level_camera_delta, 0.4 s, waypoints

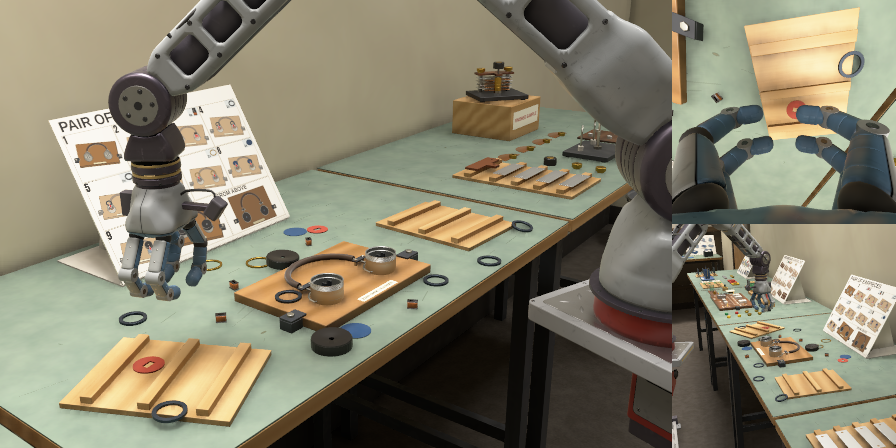R -225 409 891, 0 100 0, -31 0 -95, 32, tips 18 -28 133, 18 20 129, -18 20 129, -18 -20 129. Camera 1336, -1 34 94, 100 2 0

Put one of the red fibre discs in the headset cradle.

R465592485500488500502t500503498i500506502m500506502r500494502
